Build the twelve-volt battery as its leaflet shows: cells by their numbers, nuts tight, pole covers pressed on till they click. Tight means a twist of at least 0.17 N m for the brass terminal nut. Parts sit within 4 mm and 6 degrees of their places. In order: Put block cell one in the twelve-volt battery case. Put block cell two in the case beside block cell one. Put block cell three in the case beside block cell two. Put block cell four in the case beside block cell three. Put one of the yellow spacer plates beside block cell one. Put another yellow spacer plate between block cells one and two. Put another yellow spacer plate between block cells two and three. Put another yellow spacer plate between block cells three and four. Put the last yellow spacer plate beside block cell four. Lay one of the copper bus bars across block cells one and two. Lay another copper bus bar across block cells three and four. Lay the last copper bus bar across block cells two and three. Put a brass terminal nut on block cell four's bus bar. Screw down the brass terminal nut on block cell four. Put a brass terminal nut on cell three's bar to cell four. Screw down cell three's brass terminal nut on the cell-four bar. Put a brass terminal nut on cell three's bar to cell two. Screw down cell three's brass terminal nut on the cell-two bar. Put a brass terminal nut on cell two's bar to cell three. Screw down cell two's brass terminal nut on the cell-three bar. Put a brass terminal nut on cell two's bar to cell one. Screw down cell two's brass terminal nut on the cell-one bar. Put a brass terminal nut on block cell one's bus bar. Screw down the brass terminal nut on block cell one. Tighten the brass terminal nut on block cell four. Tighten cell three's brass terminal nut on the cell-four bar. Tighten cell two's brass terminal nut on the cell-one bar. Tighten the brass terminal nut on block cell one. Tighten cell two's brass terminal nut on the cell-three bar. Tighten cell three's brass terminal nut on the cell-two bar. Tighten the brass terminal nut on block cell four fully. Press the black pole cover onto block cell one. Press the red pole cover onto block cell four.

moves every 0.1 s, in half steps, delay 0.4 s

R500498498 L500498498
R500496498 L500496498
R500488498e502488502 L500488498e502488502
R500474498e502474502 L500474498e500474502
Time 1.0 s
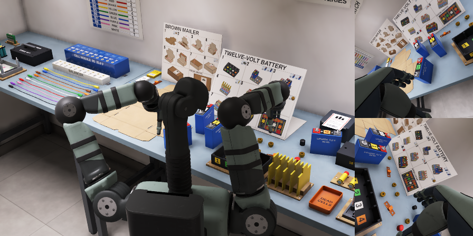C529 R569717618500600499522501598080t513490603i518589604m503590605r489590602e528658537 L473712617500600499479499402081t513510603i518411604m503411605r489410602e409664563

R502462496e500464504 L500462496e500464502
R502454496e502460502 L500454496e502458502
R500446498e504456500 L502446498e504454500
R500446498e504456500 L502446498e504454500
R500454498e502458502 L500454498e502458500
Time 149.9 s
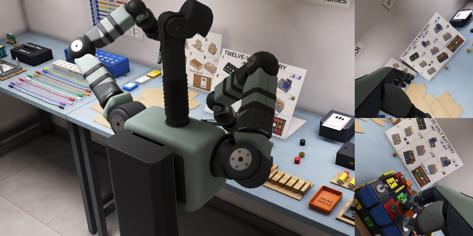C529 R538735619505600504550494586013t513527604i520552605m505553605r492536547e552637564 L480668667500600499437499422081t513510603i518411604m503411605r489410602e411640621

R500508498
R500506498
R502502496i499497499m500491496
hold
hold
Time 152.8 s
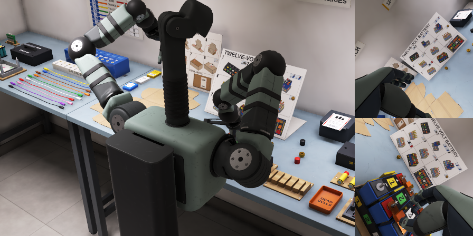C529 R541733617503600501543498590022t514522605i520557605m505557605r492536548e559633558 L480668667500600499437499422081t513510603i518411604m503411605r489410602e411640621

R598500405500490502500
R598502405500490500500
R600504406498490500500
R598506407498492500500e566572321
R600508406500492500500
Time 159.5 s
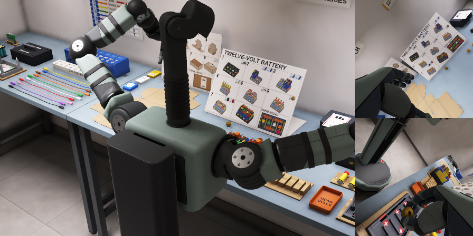C529 R642737535499600500405499532014t513526604i520554605m505553605r492535548e604657509 L481668667500600499437499422081t513510603i518411604m503411605r489410602e411640621

R449478577502402500500e451492605
R449480577502400502500e443498606
R449482577500402502500e437506600
R450486573500408500500e430514595
R454494566502414500500e420518592
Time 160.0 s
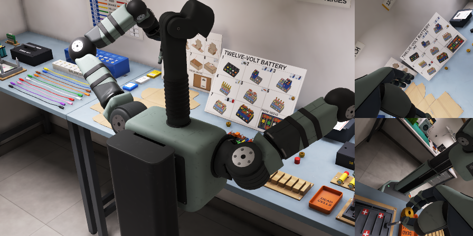C529 R629730555499600499417499444014t513526604i520554605m505553605r491536547e595651537 L481668667500600499437499422081t513510603i518411604m503411605r489410602e411640621

R464502549502434502500e428520573
R475508532500454502500
R489506513500476500500
R498502500
hold
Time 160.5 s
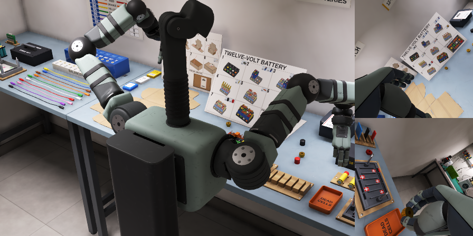C529 R617727574500600499482499402014t513526604i520554605m505553605r491536547e575654562 L480668667500600499437499422081t513510603i518411604m503411605r489410602e411640621

hold
hold
Rt500513496
hold
R499500494
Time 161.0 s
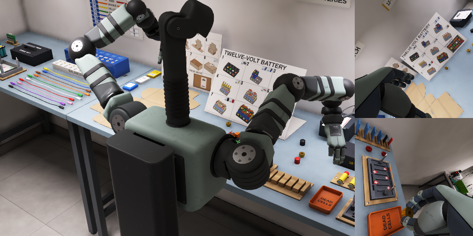C529 R616728576500600499493499400014t513526604i520554605m505553605r491536547e570656565 L481668667500600499437499422081t513510603i518411604m503411605r489410602e411640621

hold
R499500494
hold
hold
B500503500
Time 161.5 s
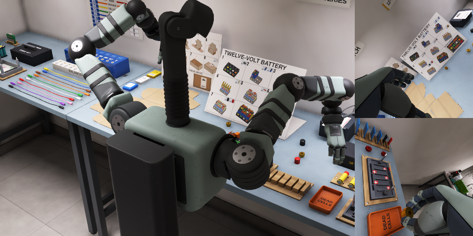C529 R616728576500600499493499400014t513527604i520554605m505553605r491536547e570656566 L480668667500600499437499422081t513510603i518411604m503411605r489410602e411640621

B501509500
B501519500
B502530500
B502539500
B503547501
B503552501
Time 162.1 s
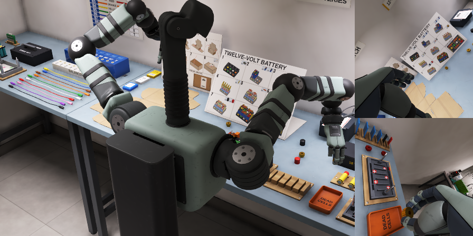C529 R615729576500600499493499400014t513527604i520554605m505553605r491536547e569656567 L480667667500600499437499422081t513510603i518411604m503411605r489410602e410640622

B503556500
B503558500
B504558500
B504557501
B503554501
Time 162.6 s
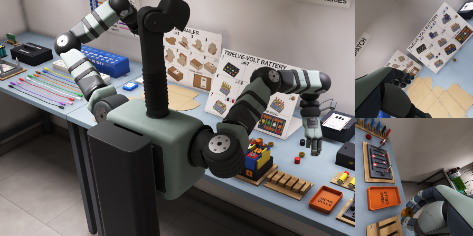C529 R599728592500600499493499400014t513527604i520554605m505553605r491536547e553656582 L463668683500600499438499422081t513510603i518411604m503411605r489410602e394640636

B502548500
B502541500
B502532500
B502522500
B501512500
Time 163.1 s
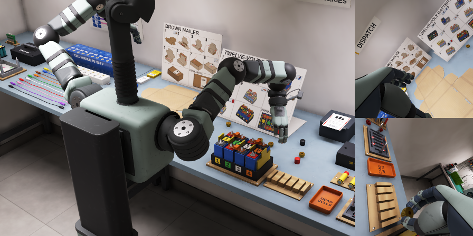C529 R573728615500600499493499400014t513527604i520554605m505553605r491536547e526656606 L438668706500600499438499422081t513510603i518411604m503411605r489410602e367640660

hold
hold
hold
hold
hold
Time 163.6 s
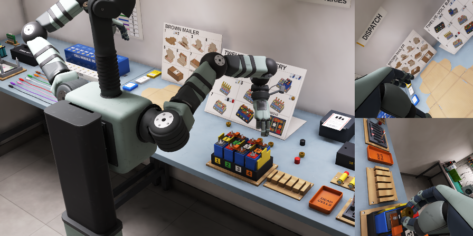C529 R564728624500600499493499400014t513527604i520554605m505553605r491536547e519656613 L428668714500600499438499422081t513510603i518411604m503411605r489410602e360639667

hold
hold
hold
hold
R499520494
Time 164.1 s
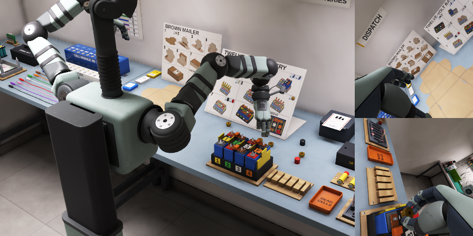C529 R564728623500600499493499400014t513527604i520554605m505553605r491536547e519656613 L428668714500600499438499422081t513510603i518411604m503411605r489410602e360640667

R499536492
R499528494
hold
L500498496
hold
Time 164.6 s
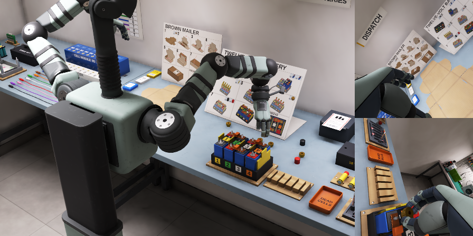C529 R564731623500600499493499400014t513527604i520554605m505553605r491536547e518659614 L429668714500600499438499422081t513510603i518411604m503411605r489410602e360640667

hold
hold
R498502498
R496504498
hold
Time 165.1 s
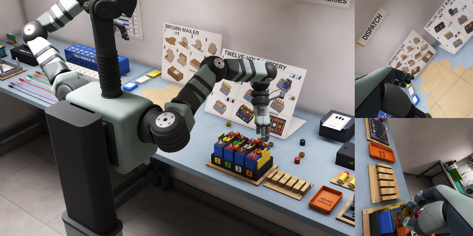C529 R564733623500600499493499400014t513527604i520554605m505553605r491536547e518660615 L428668714500600499438499422081t513510603i518411604m503411605r489410602e359640667

R498504496
R500506496
R500508496
hold
R500502496
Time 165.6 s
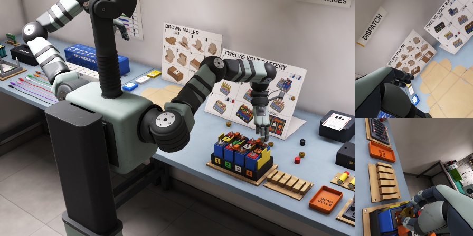C529 R564734623500600499493499400014t513527604i520554605m505553605r491536547e518660615 L428668714500600499438499422081t513510603i518411604m503411605r489410602e359640667

hold
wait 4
R501500494
hold
hold
hold
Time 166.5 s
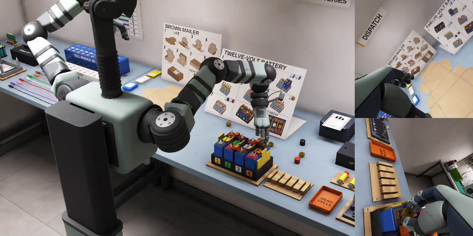C529 R564736623500600499493499400014t513527604i520554605m505553605r491536547e518661615 L428668714500600499438499422081t513510603i518411604m503411605r489410602e359640667

R500502496500504500500t502514496i499491498m500492497
R500506496500510500500t502515495i499491497
R500506496502526500500
R501502494502542500500
R504502496500566500500
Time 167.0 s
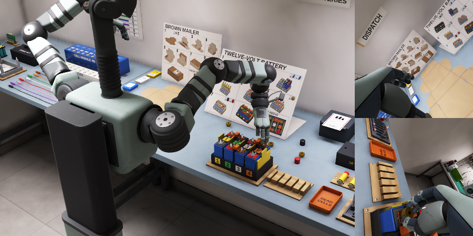C529 R564736623500600499493499400014t512526604i520554605m505553605r491536547e518661615 L428668714500600499438499422081t513510603i518411604m503411605r489410602e359640667

R504500496500586502500
R502500496502602502500
R502500496500610500500
R502500496500614500500
R501500494500616500500
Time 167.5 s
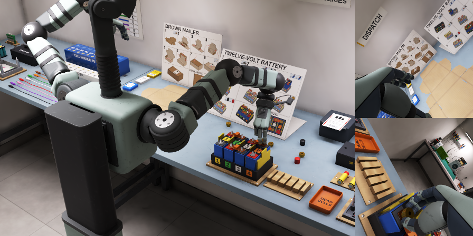C529 R564737623499600499446499416014t511526604i520552605m505552605r491536547e535659601 L428668714500600499438499422081t513510603i518411604m503411605r489410602e360640667

R501500494500616500500
R501500494500616500500t504516495i499493498
R501500494500618500500
R501500494500618498500e503456405
R499500494500618498500
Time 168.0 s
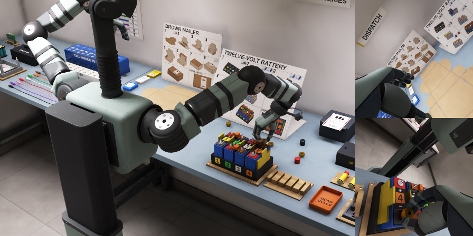C529 R564737623498600499400498503014t511526604i520552605m505552605r491536547e547655580 L429668714500600499438499422081t513510603i518411604m503411605r489410602e359640667

R499500492500616500500
R499500492500616500500
R497502494498618498500
R497502494498616498500
R497500494500614498500
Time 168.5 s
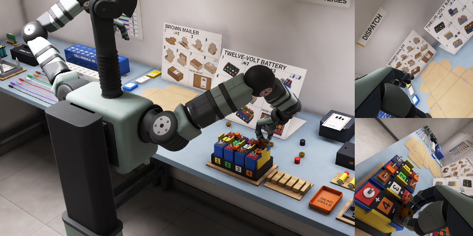C529 R564737623498600501456499590014t512526604i521553605m506553605r491536547e547644555 L429668714500600499438499422081t513510603i518411604m503411605r489410602e359640667

R497500494500608498500e480472546
R497500494500600498500
R497500494498592498500
R498500496498592498500
R498500496500592498500
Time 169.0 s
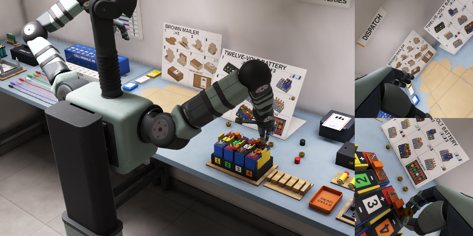C529 R563737623498600501548500588014t513527604i521553605m506553605r491536547e543638551 L429668714500600499438499422081t513510603i518411604m503411605r489410602e360640667

R498500496500598500500t503515495i498491497m499492496
R500500498500608500500
R500500498500614500500
R500500498500618500500
R502500498500618500500
